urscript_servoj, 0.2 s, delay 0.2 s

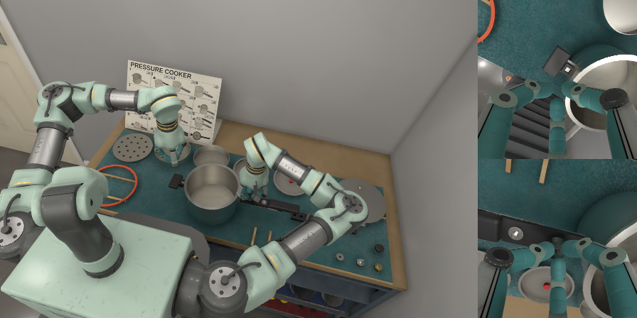R joints 83 46 -80 117 -132 118 133, 442 -210 134, 1 1 -100, 23 97 1, 11, tips 0 -12 144, 13 7 145, -12 8 145. L joints 101 23 -87 106 -117 116 17, 444 62 226, -1 0 -100, 89 -46 -1, 13, tips 0 15 147, 12 -7 146, -12 -7 146. Torso joints 305. Base. Camera -120 -245 976, 64 10 -76, 24 -97 7
servoj([1.4562, 0.8080, -1.4038, 2.0354, -2.3053, 2.0581, 2.3275]) # right
rq_move(235) # right
set_thumb([0.000, -0.012, 0.144]) # right
set_index([0.013, 0.007, 0.145]) # right
set_middle([-0.012, 0.008, 0.145]) # right
servoj([1.7609, 0.4071, -1.5103, 1.8558, -2.0414, 2.0287, 0.3030]) # left
rq_move(233) # left
set_thumb([0.000, 0.015, 0.147]) # left
set_index([0.012, -0.007, 0.146]) # left
set_middle([-0.012, -0.007, 0.146]) # left
set_torso([0.305])
set_base([0.000, 0.000, 0.0000])

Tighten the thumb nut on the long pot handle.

servoj([1.4175, 0.8011, -1.3593, 2.0338, -2.3526, 2.1141, 2.7039]) # right
rq_move(255) # right
set_thumb([0.000, 0.003, 0.135]) # right
set_index([-0.012, -0.007, 0.128]) # right
set_middle([0.010, -0.006, 0.129]) # right
servoj([1.7607, 0.4067, -1.5103, 1.8562, -2.0416, 2.0286, 0.3038]) # left
rq_move(232) # left
set_thumb([0.000, 0.014, 0.147]) # left
set_index([0.012, -0.008, 0.147]) # left
set_middle([-0.013, -0.007, 0.147]) # left
set_base([0.000, 0.000, -0.0002])
